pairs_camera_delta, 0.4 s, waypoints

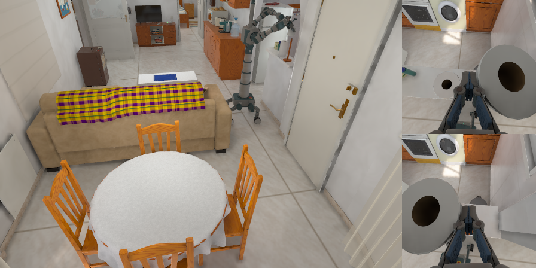R 1242 -1373 3296, 67 46 58, 29 55 -78, 0. L 1213 -1439 3385, 69 48 54, 21 57 -79, 0. Base. Camera 2190, 0 -82 -58

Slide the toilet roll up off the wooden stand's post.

R: position x=-15 y=-60 z=+91 rotation rx=+0.3 ry=-3.5 rz=-2.8 | L: position x=-19 y=-55 z=+81 rotation rx=-0.8 ry=-2.5 rz=-1.8 grip=+1 | base forward=+0 left=+0 turn_left=+0.0
